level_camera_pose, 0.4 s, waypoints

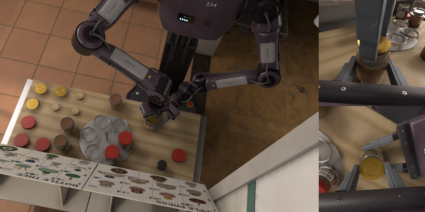R 131 1245 543, 0 100 0, 93 0 38, 49. L 135 1300 544, -72 34 -60, -64 0 77, 57. Base. Camera 2227, 12 90 43, 99 -13 0
R533811386500600500593500538049 L534825386428534440436500577057 B500500500

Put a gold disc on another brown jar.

R533813386500600500593500538036 L534825386428534440436500577044
